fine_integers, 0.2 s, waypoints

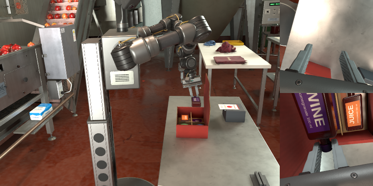R 452 19 156, 21 -8 -98, -97 14 -22, 21. L 441 235 191, 0 -1 -100, 100 5 0, 55. Base. Camera 148 -1401 705, -1 94 -34, 100 0 -4
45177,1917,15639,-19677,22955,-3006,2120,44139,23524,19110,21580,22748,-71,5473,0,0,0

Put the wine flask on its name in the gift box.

45954,2523,12231,-19458,22715,-2553,33,44125,23490,19123,21585,22752,-82,5473,2,-1,-2
